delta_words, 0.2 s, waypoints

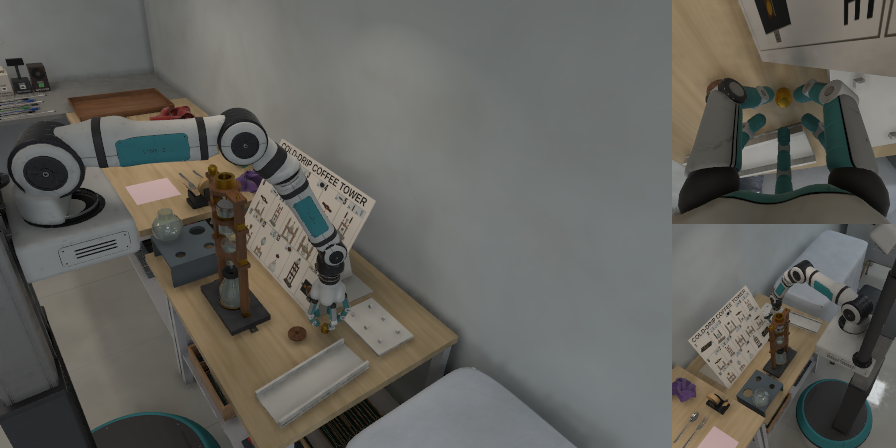R 30 957 979, -1 100 0, 81 1 -58, 48, tips 0 -32 146, 31 -10 146, 19 26 147, -19 26 146, -31 -10 146. Base. Camera 1012, 3 54 84, 100 -6 0

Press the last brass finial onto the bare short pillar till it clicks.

R down 8 tipaway 0 open 1t500501500i499501500m499499500r499501500l501501500 B500499500
